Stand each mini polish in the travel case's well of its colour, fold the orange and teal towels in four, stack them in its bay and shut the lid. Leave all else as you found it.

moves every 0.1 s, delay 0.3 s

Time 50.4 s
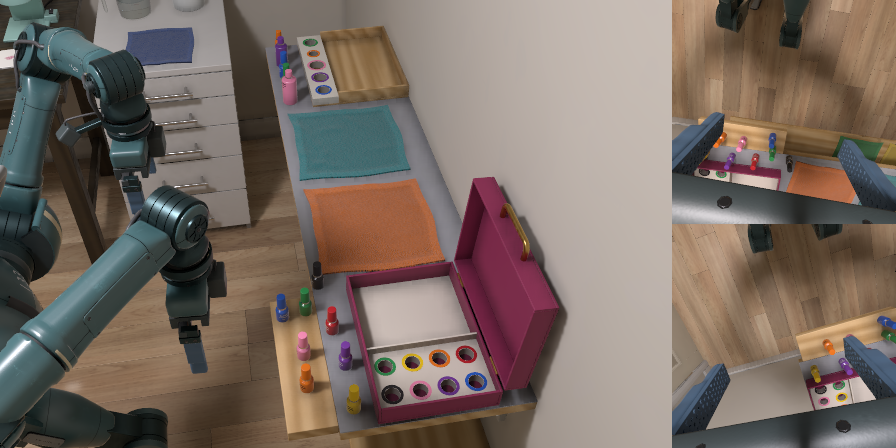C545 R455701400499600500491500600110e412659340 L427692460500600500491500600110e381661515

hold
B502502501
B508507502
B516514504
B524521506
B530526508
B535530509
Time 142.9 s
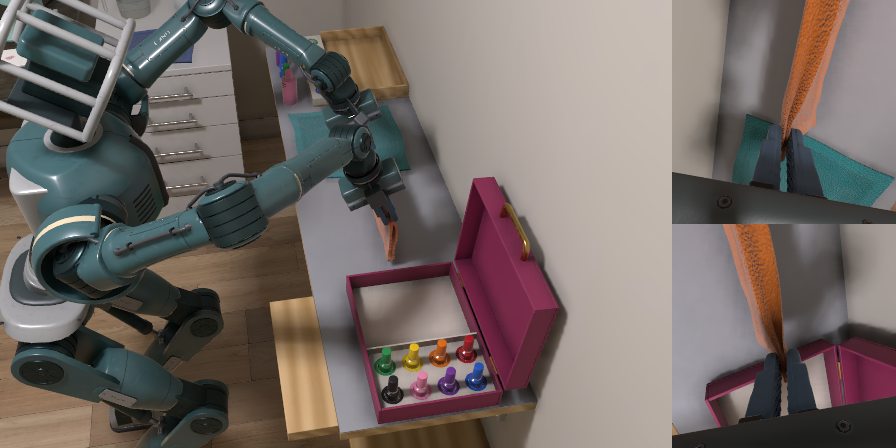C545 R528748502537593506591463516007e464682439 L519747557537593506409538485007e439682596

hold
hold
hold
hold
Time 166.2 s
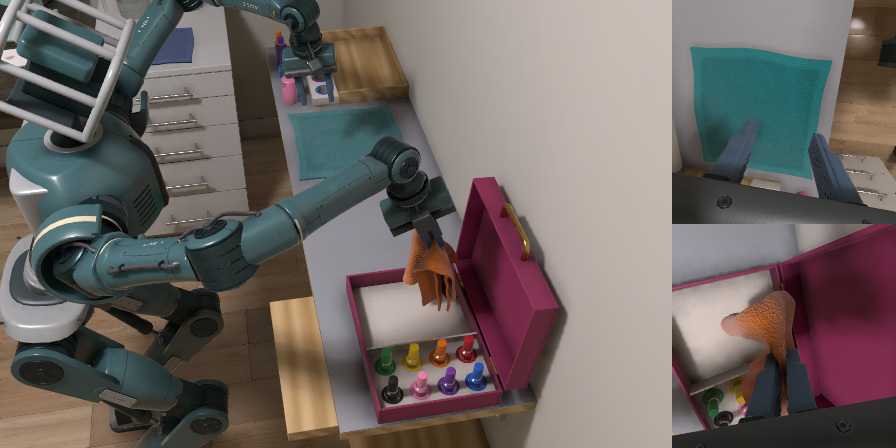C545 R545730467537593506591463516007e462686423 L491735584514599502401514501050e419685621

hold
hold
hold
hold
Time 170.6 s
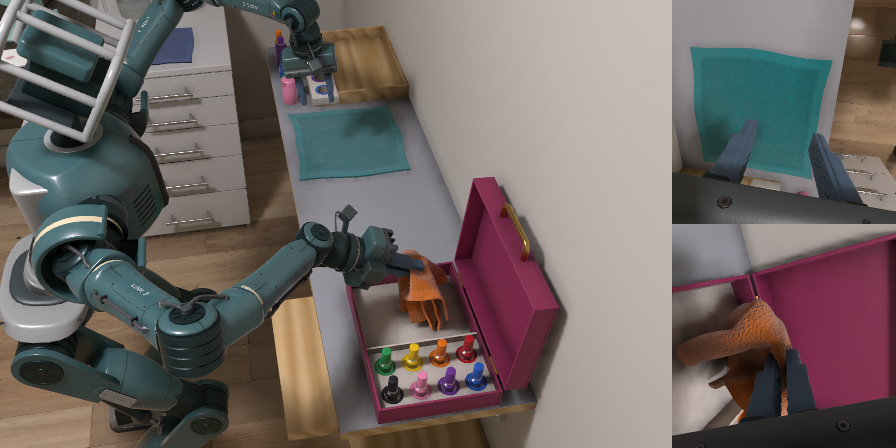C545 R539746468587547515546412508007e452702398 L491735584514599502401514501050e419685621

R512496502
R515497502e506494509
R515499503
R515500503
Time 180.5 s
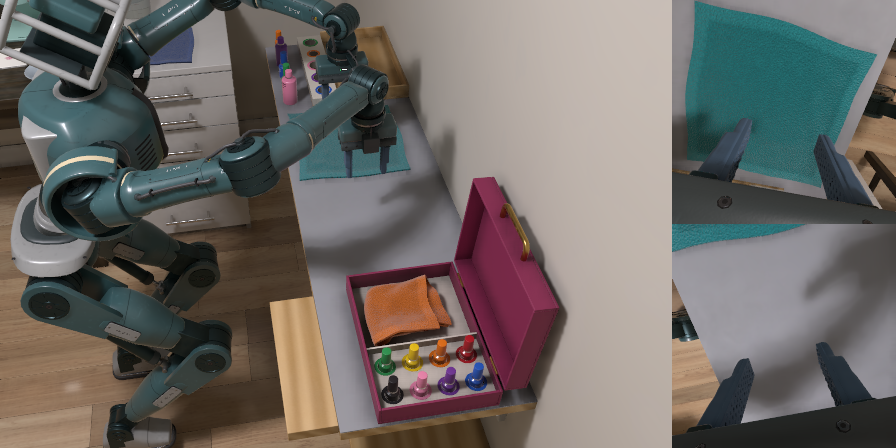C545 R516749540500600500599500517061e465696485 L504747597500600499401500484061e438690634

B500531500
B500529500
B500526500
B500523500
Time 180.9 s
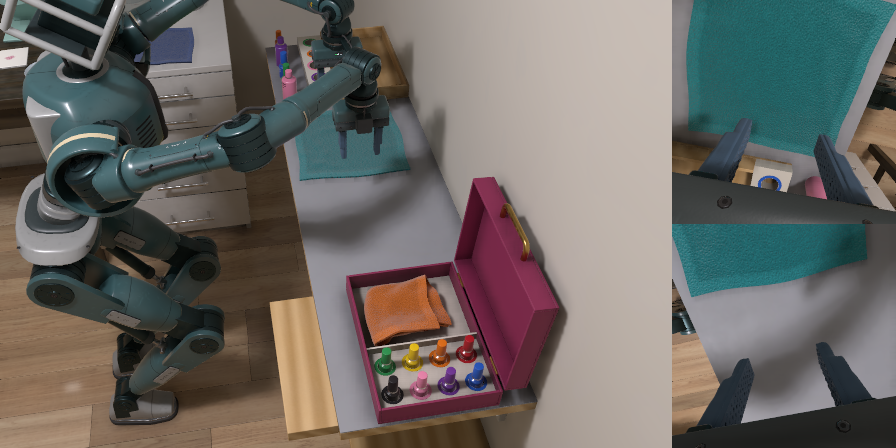C545 R514749555500600500599500516061e463696500 L502747613500600499401500484061e435690649

B500520500
B500516500
B500512500
B500507500
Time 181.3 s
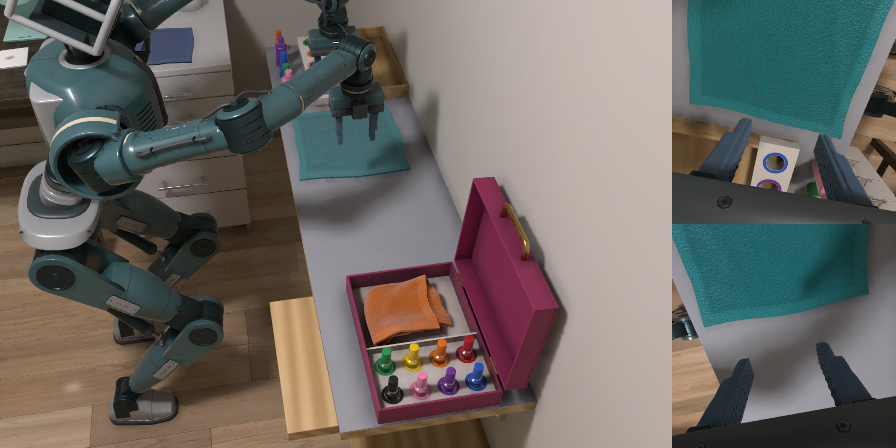C545 R512749567500600500599500516061e461696512 L500747624500600499401500484061e433690661

hold
hold
R500506500 L501506499
R501513501500500500496 L503513500500500500496
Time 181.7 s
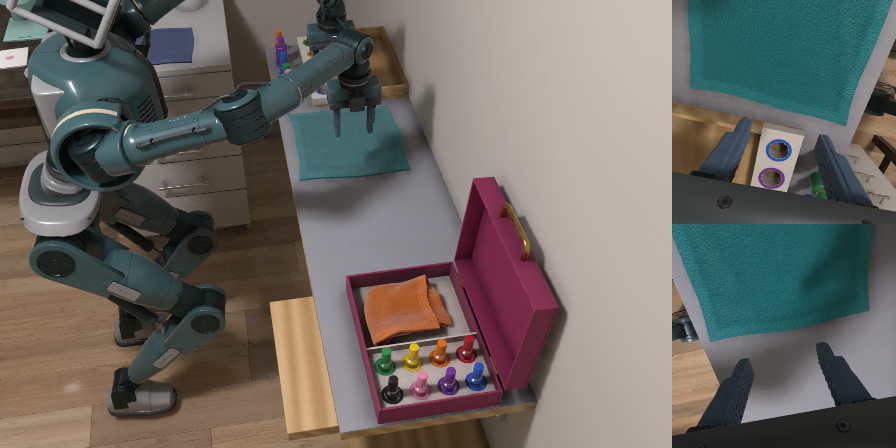C545 R511749572500600500599500516061e460696517 L499747630501600499401500484061e433690666

R502522502 L506522500
R502528502500500500493 L507528499500500500495
R502533503 L507533499501499500500
R503534502 L507535499
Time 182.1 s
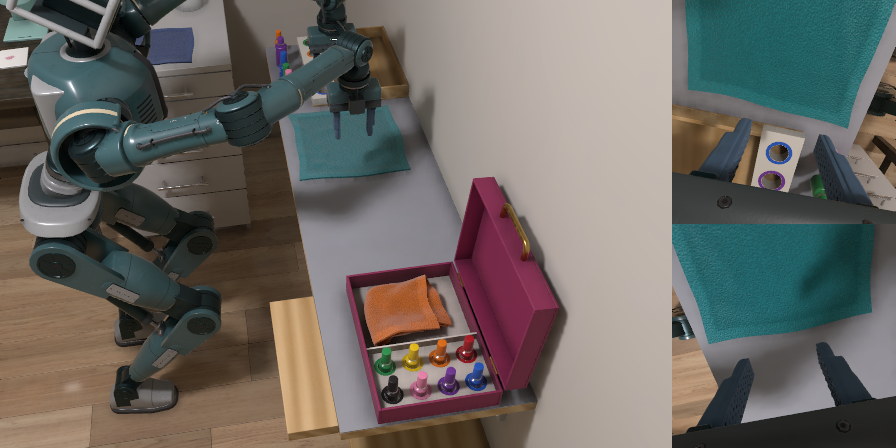C545 R511751572500600500599500516059e460697517 L499750629500600499401500484058e433692666

R502534502 L506534499
R501531501 L504531500
R500523501 L502524500
R500516500 L501516500
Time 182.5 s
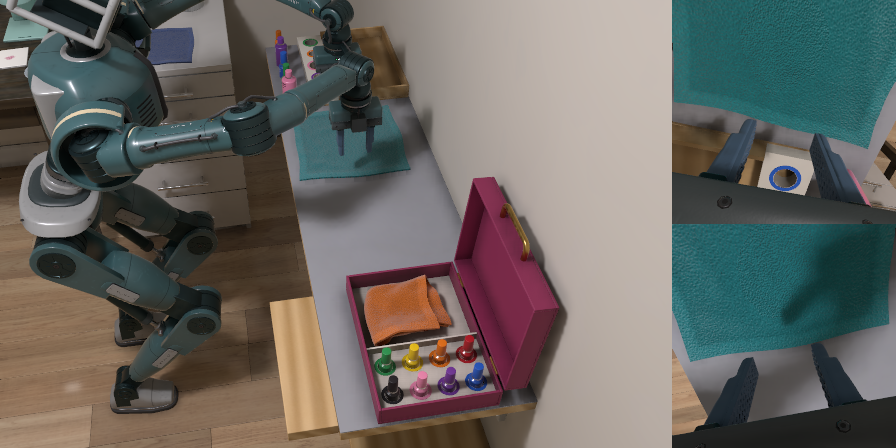C545 R512765573500600500599500516052e462704517 L503764629500600500401500483053e437699664

R500511500 L500510500
R501508500 L500508500
R500506500 L499506500
R500504500 L499505500
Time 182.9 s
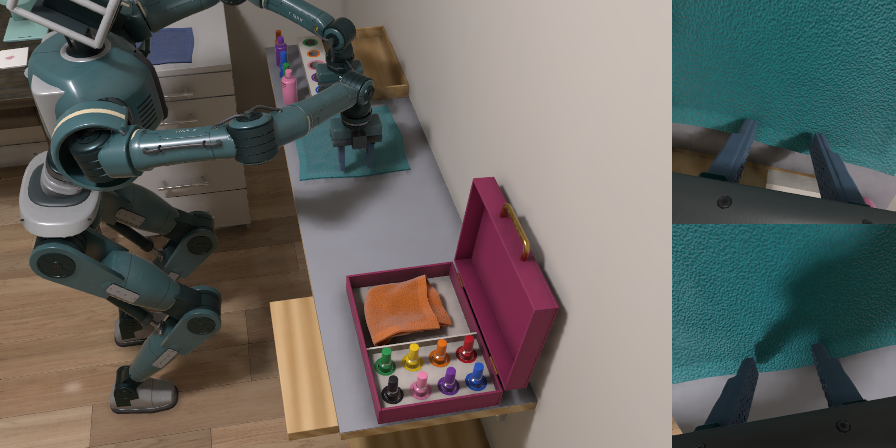C545 R512776574500600500599500517052e463709518 L504774629500600500401500483053e439704664

hold
R500502500 L500502500500500501500
hold
hold
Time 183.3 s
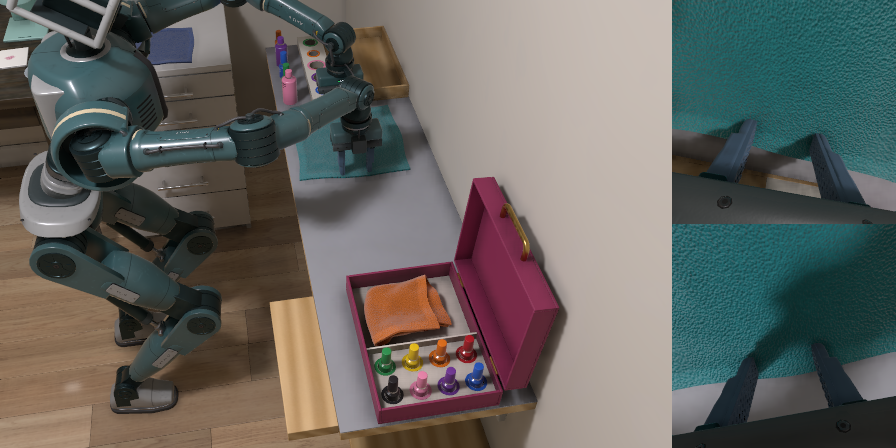C545 R512778574500600500599500516052e463710518 L504777629501600500401501483053e439706664

R500502500500500500490 L499502500500500500490
R500502500500500500490 L499502500500500500490
L500502500
hold
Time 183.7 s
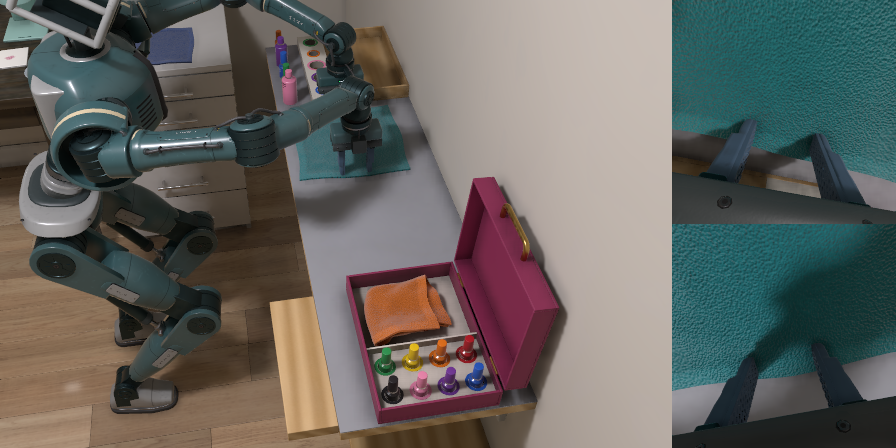C545 R512778574500600500599500516053e463710518 L504777629500600500401500483053e439706664

R500502499500500500492 L501502500500500500492
hold
R501502500500500500490
hold
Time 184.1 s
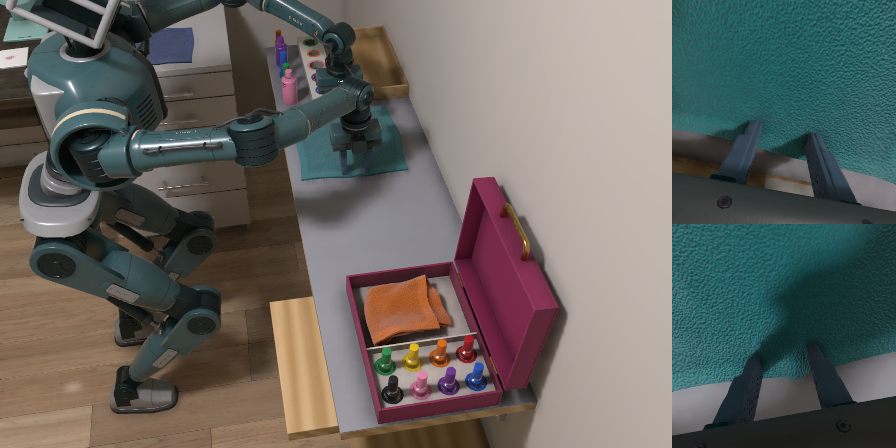C545 R512778574500600500599500516043e463710518 L504777629500600500401500483043e439706664

R500502500499500500509
hold
hold
L500502500500500500503
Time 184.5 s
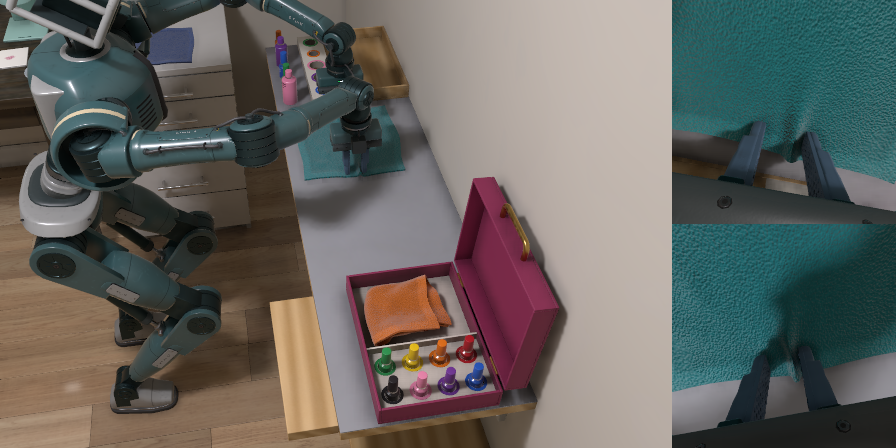C545 R512778574500600500599500517029e463710518 L504777629501600500401500483036e439706664

R500502499500500501490 L500502500500500500492
R500502499500500501490 L500502501500500501490
R500502500500500500495
R500502500500500500503
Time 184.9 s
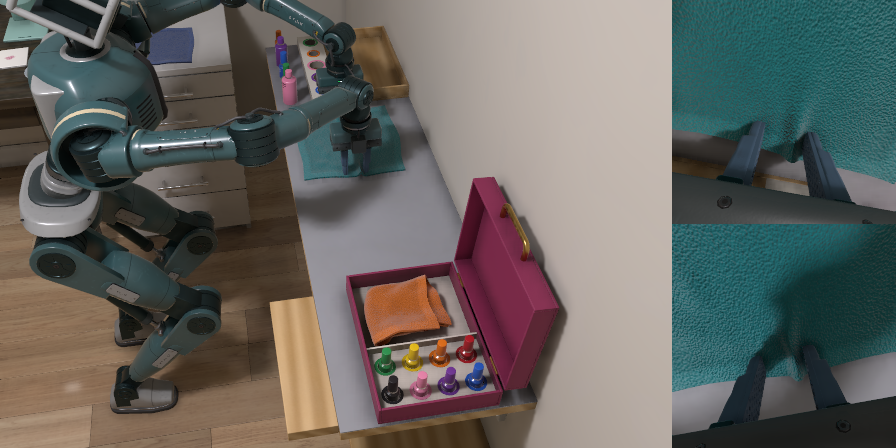C545 R512778574501600500599499516037e463710518 L504777629501600500401501483038e439706664

hold
R500502500500500500490 L500502500500500500492
R500502500500500500490
hold
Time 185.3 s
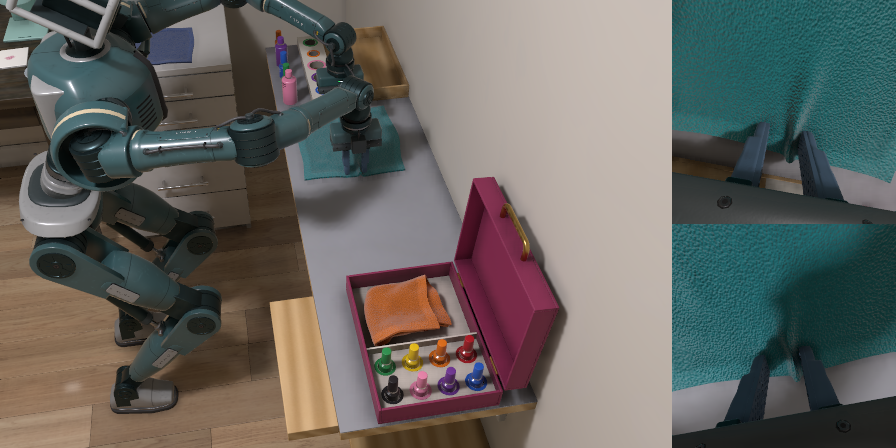C545 R512778574500600500599500517030e463710518 L504777629500600500401500483029e439706664

R500502499500500501503
hold
hold
R500502499500500500490 L500502501500500500493
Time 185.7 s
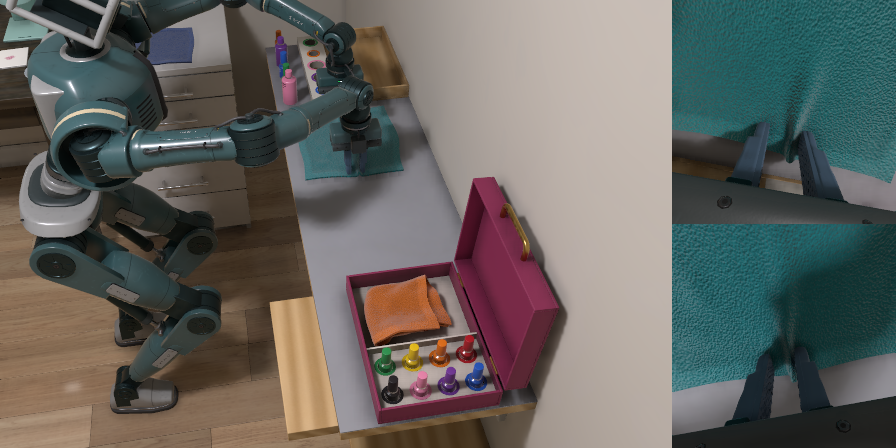C545 R512778574500600500599500517021e463710518 L504777629500600500401500483029e439706664

R500502499500500500490
hold
hold
R500502500499500500494 L501502501500500500492
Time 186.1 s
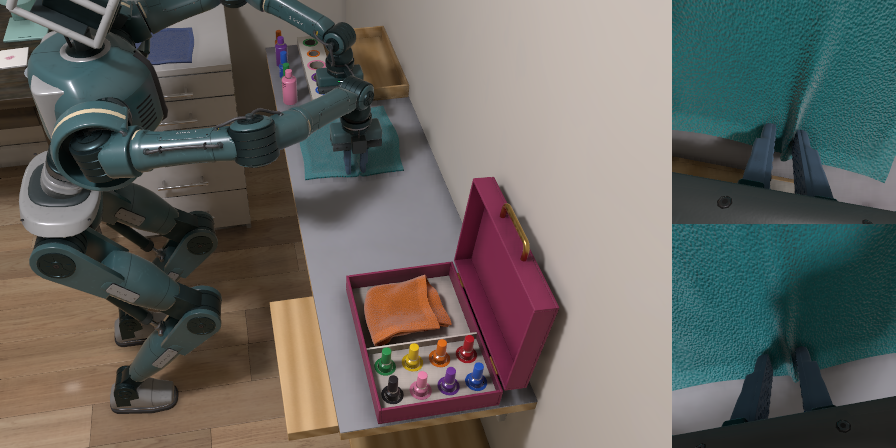C545 R512778574500600501599500517022e463710518 L504777629500600500401500483016e439706664

L501502501500500500492
L501502501
R499502499500500501500
hold
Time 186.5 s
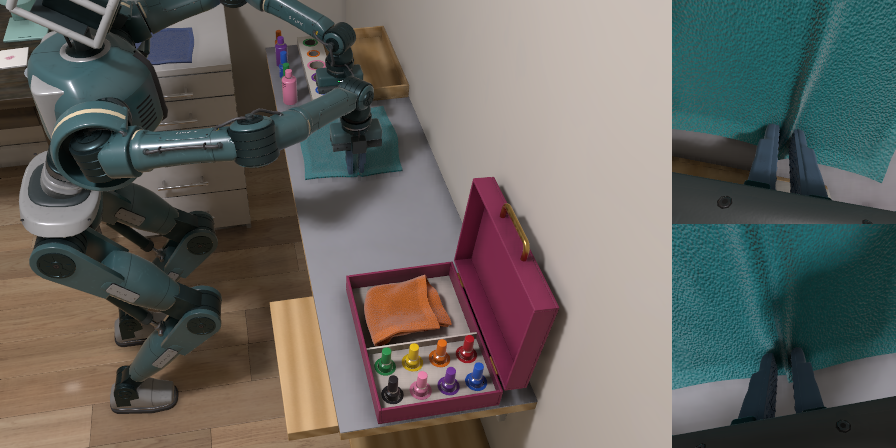C545 R512778574501600500599499517013e463710518 L503777629500600500401500483008e439706664

R500500500500500500500 L500500500500500500500
L500500500500500500505
R500501500500500500504 L501501500
hold
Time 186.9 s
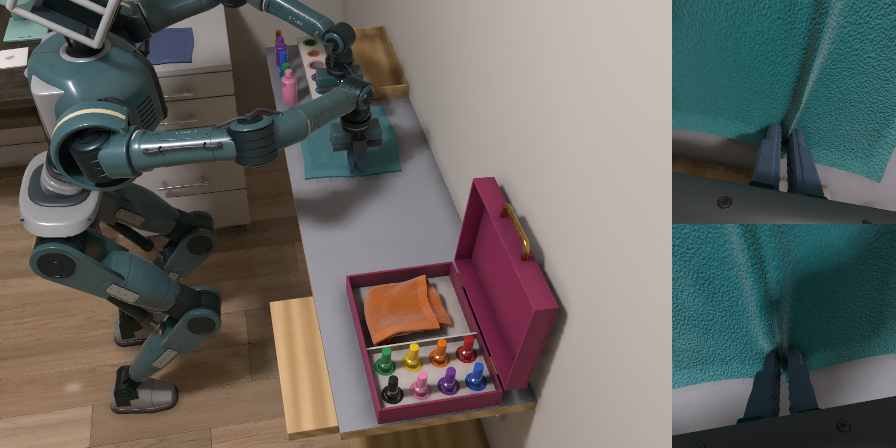C545 R512778574501600500599499517009e463710518 L503777629500600500401500483008e439706664

L500501500500500500497
R500501500500500501497
R500502500 L501502501
R499503500499500501500 L501503502
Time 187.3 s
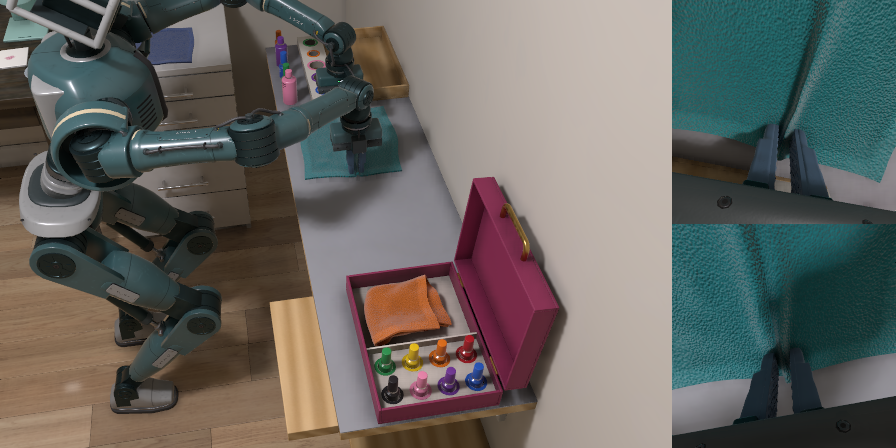C545 R513778574501600500599499517013e463710518 L503777629500600499401500483013e439706664

L501503502501500500500
hold
hold
R499503500500500501495 L501503502500500500495
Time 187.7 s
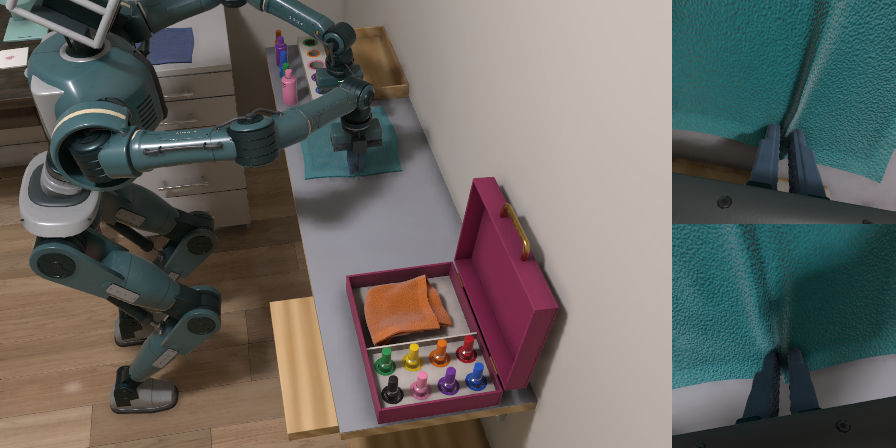C545 R512778574500600500599500517010e463710518 L503777629500600499401500483010e439706664

R499503500500500501495 L501503502500500500495
L501503502500500500495
hold
hold
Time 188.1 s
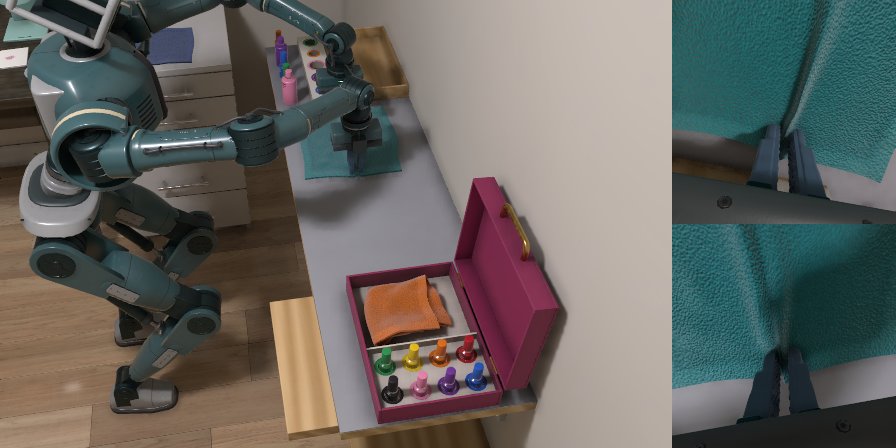C545 R512778574500600500599500517006e463710518 L503777629500600500401500483010e439706664

R499503500500500500490
L501503502501500500490
hold
hold
hold
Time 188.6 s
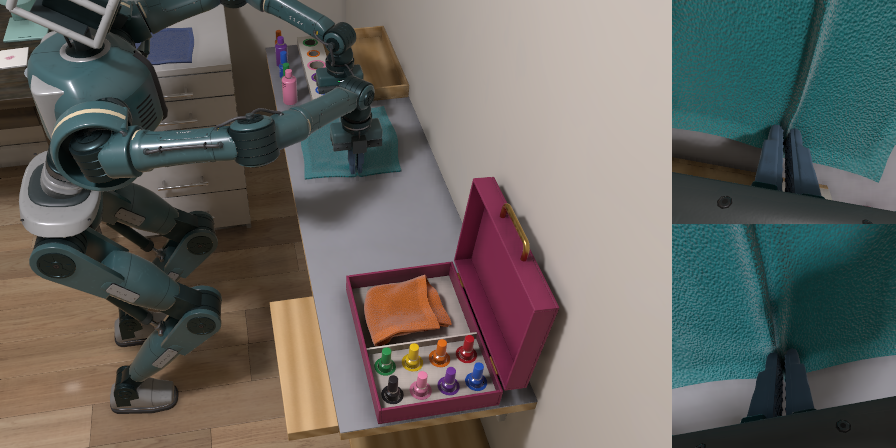C545 R512778574500600500599500516005e463710518 L503777629500600499401499484005e439706664

R499500500 L501500502
R499497500 L501497502
R500493500 L501493502
R501488500 L501488501
R501484500 L500484500
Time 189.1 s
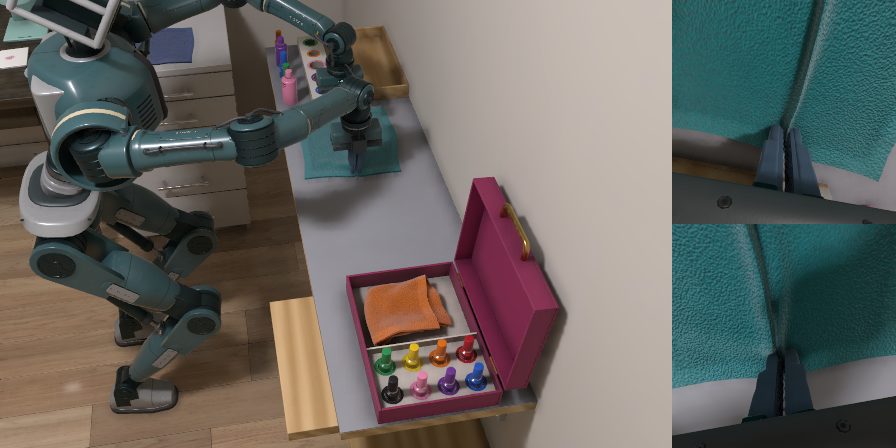C545 R512778574500600500599500517004e463710518 L504777629499600500401499484004e439706664

R500482500 L500482500500500499500
R501481500501500496500 L501481500501500495500
R502481500501500491500 L502481500501500492500
R503481500501500490500 L503481501501500491500
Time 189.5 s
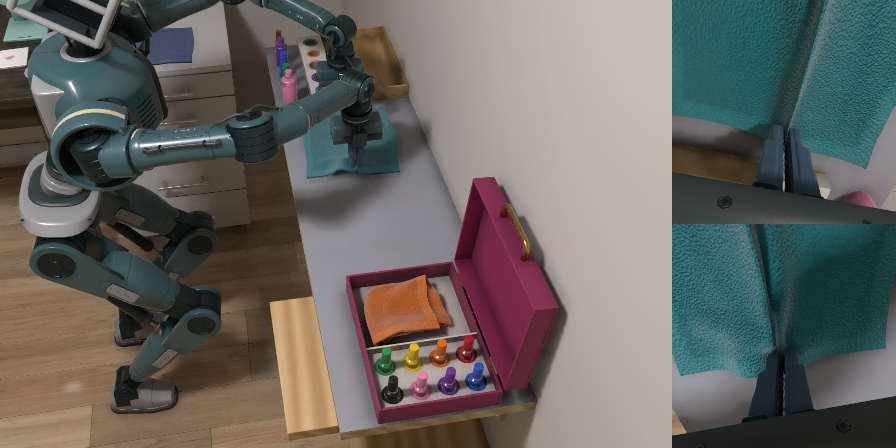C545 R512773574500600500599500517004e463708518 L504771629500600500401500484004e438704664

R503481500501500492500 L503481501502500492500
R502481500502500492500 L502482501502500492500
R502481500502500492500 L502481501501500492500
R502481500501500492500 L502481501501500492500
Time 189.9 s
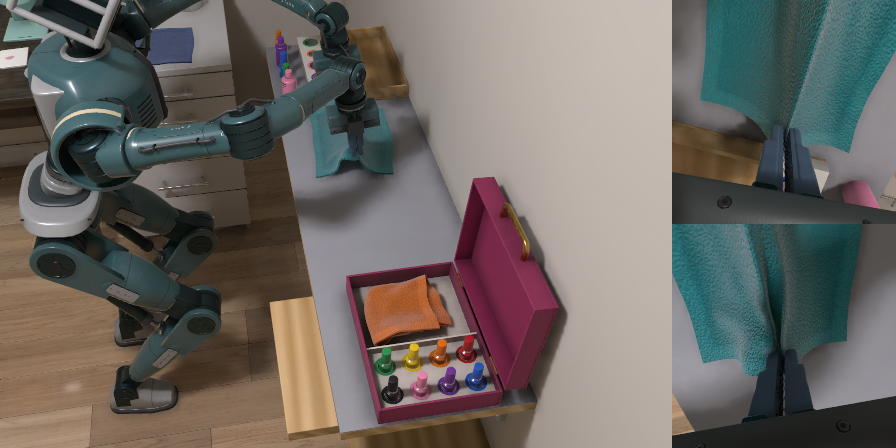C545 R513764574511599501598489516004e461703514 L505763629511599502402511484004e435698667

R502481501501500492500 L502481500502500492500
R502481500501500492500 L502481500502500492500
R502481500501500492500 L502481500501500492500e491486503
R502483501501499493500 L502483500501500493500
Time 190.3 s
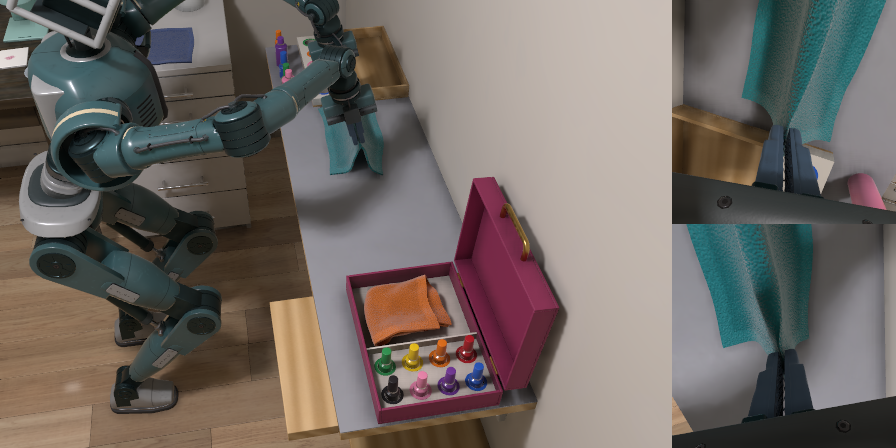C545 R514756574523597504596477516004e459698511 L506754630523597504404523484004e432692670

R502486501501500494500 L502486500501500494500
R501490500501500496500 L502490500501500496500
R501493500501500497500 L501493501500500497500
hold
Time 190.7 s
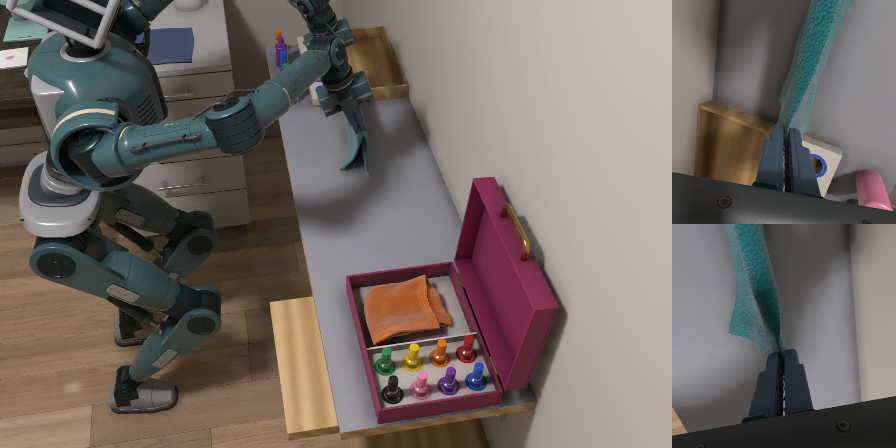C545 R515748574533594505593466516004e457694508 L506746630534594506407534485004e428687671

hold
R500500500
hold
hold
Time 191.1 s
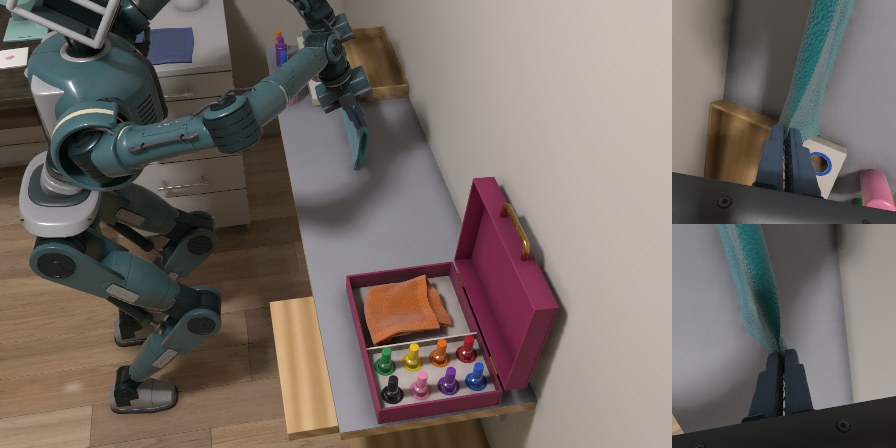C545 R515745574536593506592463515004e456692507 L507744630537593506409537485004e427685672

hold
hold
hold
hold
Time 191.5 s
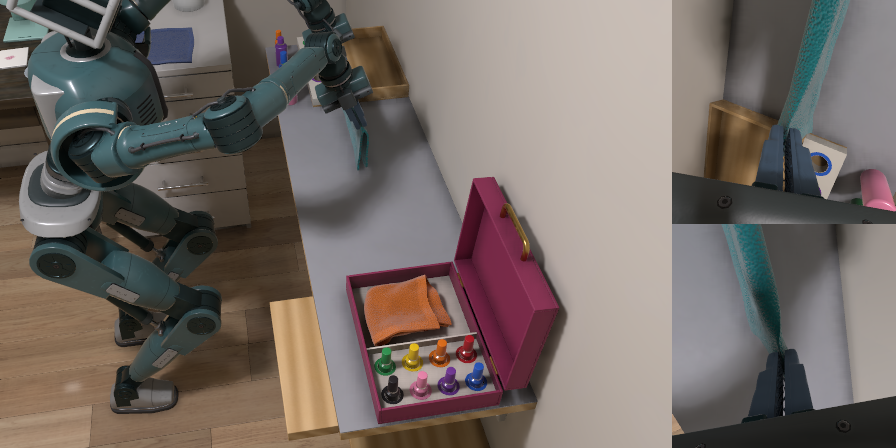C545 R515745574536593506592463515004e456692507 L507744630537593506408537485004e427685672

hold
hold
hold
hold
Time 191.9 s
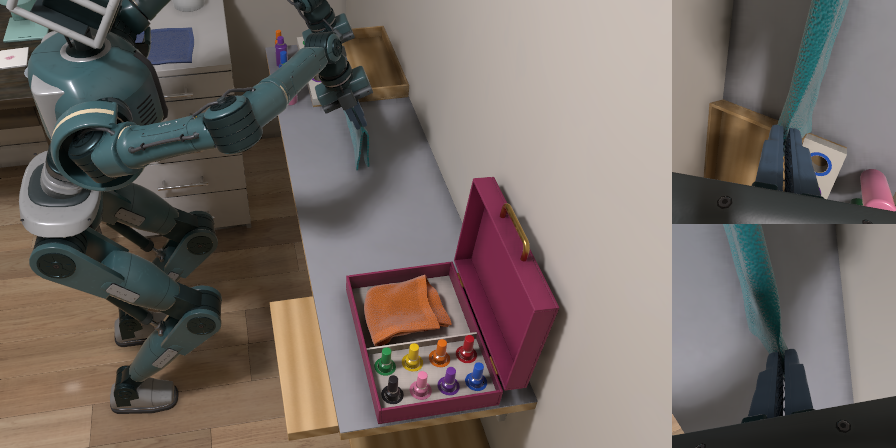C545 R515745574536593506592463515004e456692507 L507744630537593506408537485004e427685672

hold
hold
hold
hold
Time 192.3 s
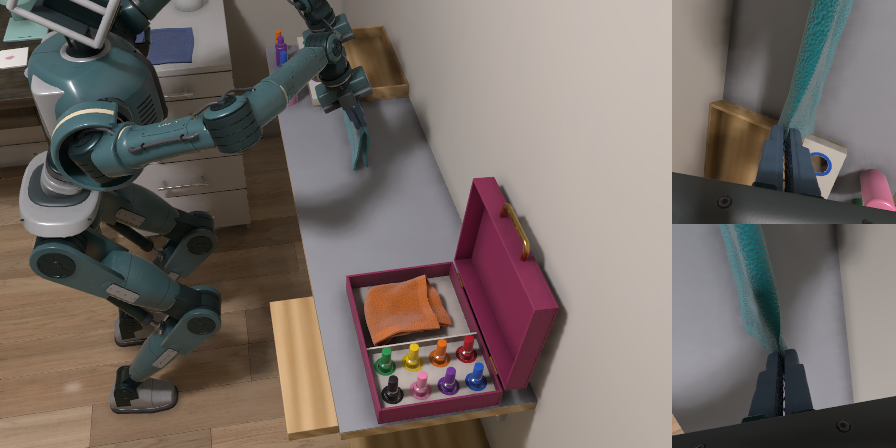C545 R515745574536593506592463515004e456692507 L507744630537593506408537485004e427685672

hold
hold
hold
hold
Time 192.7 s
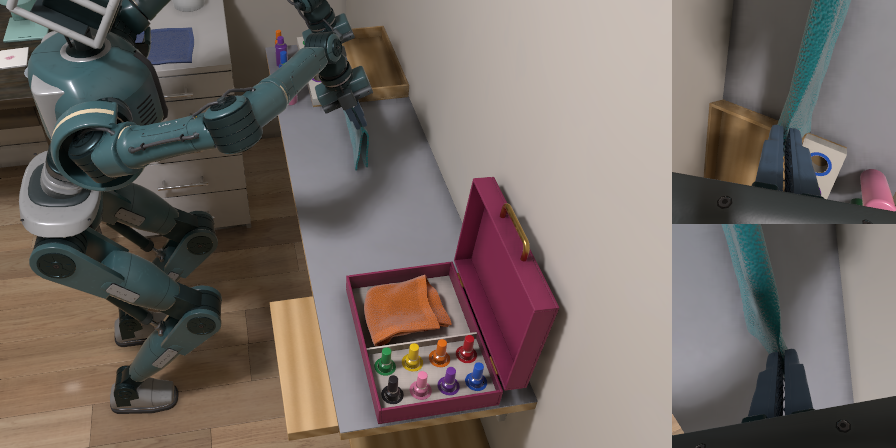C545 R515745574536593506592463515004e456692507 L507744630537593506408537485004e427685672

hold
hold
hold
hold
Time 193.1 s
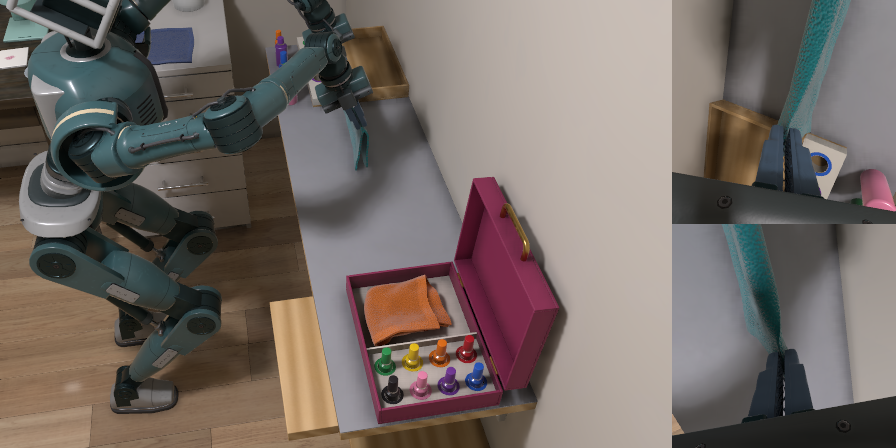C545 R515745574536593506592463515004e456692507 L507744630537593506408537485004e427685672

hold
hold
hold
hold
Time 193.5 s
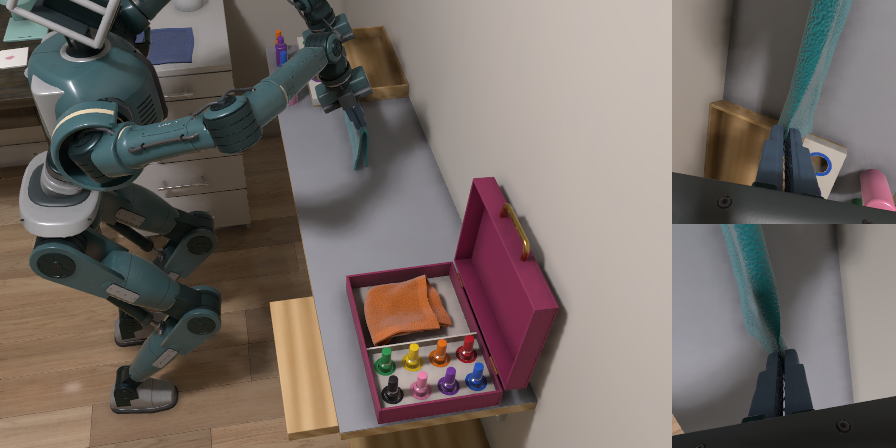C545 R515745574536593506592463515004e456692507 L507744630537593506408537485004e427685672

hold
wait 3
R503500500500500499500 L502500500
R505500500 L505500500501500499500
R509501500500500499500 L509501500501500498500
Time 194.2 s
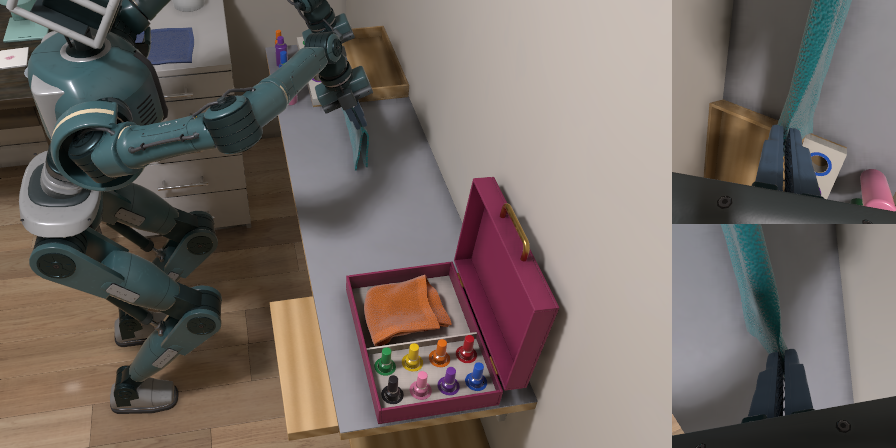C545 R515745574536593506592463515004e456692507 L507744630537593506408537485004e427685672

R511501500500500498500 L512501500
R511503500501500496500e500499502 L511503500500500496500
R508505499501500494500 L508505498501500494500
R499506497501500494500 L499506497501500494500
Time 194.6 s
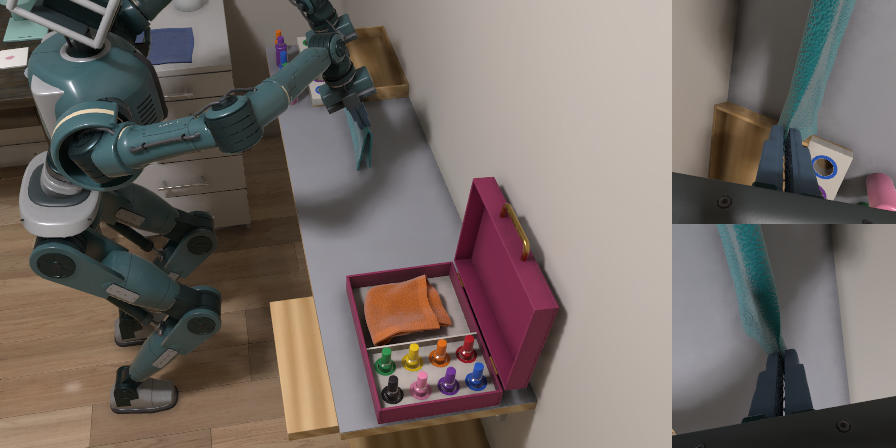C545 R518746574537593506591462515004e457693507 L509744630538592507409539485004e428686671

R490507495501500494500 L490507496501500494500
R486507496501500494500 L486508496501500494500
R486507496501500494500 L486507496501500494500
R487508496501500494500 L486507497501500494500
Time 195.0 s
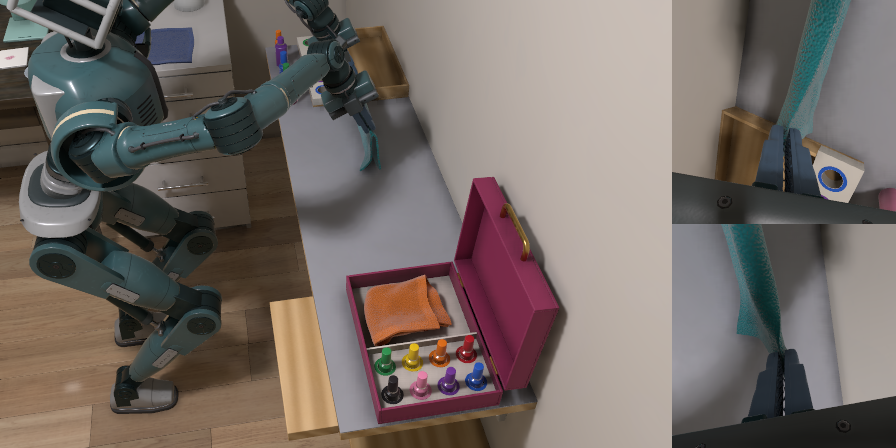C545 R520748573544589507588455515004e456693506 L511747629545589507412545485004e428686670

R486508496501500493500 L486507496501500493500e492491503
R486506496502500492500 L486507496501500493500
R486506496501500493500 L486507496501500493500
R486507496501500493500 L486507497502499493500
